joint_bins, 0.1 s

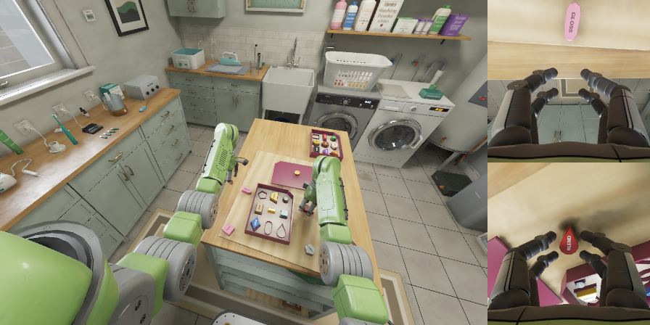R joints -6 22 34 45 135 128 -15, 588 -145 41, 0 0 -100, -91 42 0, 35, tips 18 -26 146, 18 25 146, -18 26 147, -18 -26 146. L joints 4 34 26 44 131 133 125, 624 234 87, 0 0 -100, -100 5 0, 34, tips 18 25 147, 18 -25 147, -18 -25 147, -18 25 147. Torso joints 774. Base. Head 15 45. Camera 86 24 747, 69 18 -70, 26 -97 1

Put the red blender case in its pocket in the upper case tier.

128 129 127 128 129 126 129 72 128 128 128 128 128 128 128 128 128 128 128 128 128 128 128 128 128 128 128 70 128 128 128 128 128 128 128 128 128 128 128 128 128 128 128 128 128 128
